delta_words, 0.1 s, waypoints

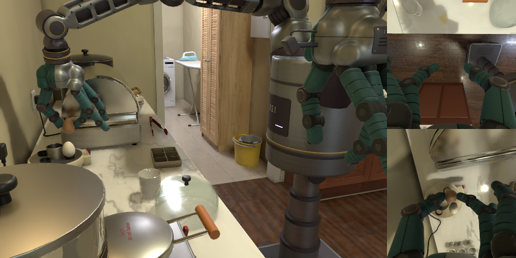R -455 328 1142, -6 96 27, 99 3 13, 32, tips 0 -33 232, 37 125 232, 0 27 234, -37 135 229. L 260 201 570, 0 100 0, -29 0 96, 75, tips 0 53 232, 37 -164 206, 0 -50 235, -37 -164 206. Camera 1400, 0 30 95, 100 0 0

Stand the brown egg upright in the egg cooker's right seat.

R left 13 down 10 near 2 ccw 1 tipleft 2 close 14t500510497i500500500m500485495r500507495 L right 0 tipaway 0 open 1t500500501i500499500m500500500r500499500
